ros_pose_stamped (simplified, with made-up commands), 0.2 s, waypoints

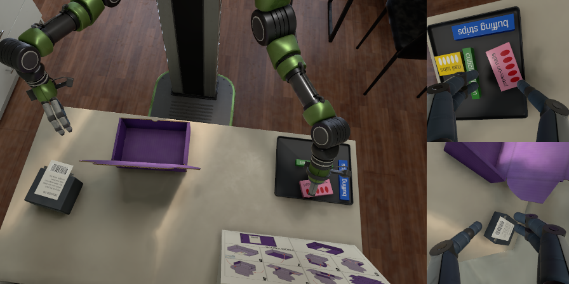R 513 -286 161, 58 40 -71, 59 39 71, 55, tips 0 -36 145, 12 35 147, -12 36 147. L 552 505 68, -7 22 -97, 97 -22 -12, 67, tips 0 42 145, 12 -41 146, -12 -41 147. Base. Camera 879 193 1034, -39 -3 -92, -12 99 2
right_pose: {position: {x: 0.5126, y: -0.2859, z: 0.1612}, orientation: {x: 0.435, y: 0.815, z: 0.339, w: 0.178}}
right_gripper: {position: 0.0547}
right_thumb: {thumb_x: 0.0000, thumb_y: -0.0363, thumb_z: 0.1453}
right_index: {index_x: 0.0115, index_y: 0.0351, index_z: 0.1466}
right_middle: {middle_x: -0.0115, middle_y: 0.0358, middle_z: 0.1467}
left_pose: {position: {x: 0.5520, y: 0.5046, z: 0.0680}, orientation: {x: -0.779, y: -0.617, z: -0.040, w: 0.108}}
left_gripper: {position: 0.0666}
left_thumb: {thumb_x: 0.0000, thumb_y: 0.0423, thumb_z: 0.1454}
left_index: {index_x: 0.0115, index_y: -0.0415, index_z: 0.1465}
left_middle: {middle_x: -0.0115, middle_y: -0.0414, middle_z: 0.1466}
base: {forward: 0.0000, left: 0.0000, turn_left: 0.000}

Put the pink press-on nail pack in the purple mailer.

right_pose: {position: {x: 0.5126, y: -0.2857, z: 0.1613}, orientation: {x: 0.435, y: 0.815, z: 0.339, w: 0.178}}
right_gripper: {position: 0.0548}
right_thumb: {thumb_x: 0.0000, thumb_y: -0.0366, thumb_z: 0.1453}
right_index: {index_x: 0.0115, index_y: 0.0353, index_z: 0.1466}
right_middle: {middle_x: -0.0115, middle_y: 0.0357, middle_z: 0.1468}
left_pose: {position: {x: 0.5558, y: 0.5429, z: 0.0676}, orientation: {x: -0.657, y: -0.754, z: -0.010, w: 0.026}}
left_gripper: {position: 0.0670}
left_thumb: {thumb_x: 0.0000, thumb_y: 0.0426, thumb_z: 0.1449}
left_index: {index_x: 0.0115, index_y: -0.0409, index_z: 0.1464}
left_middle: {middle_x: -0.0115, middle_y: -0.0411, middle_z: 0.1466}
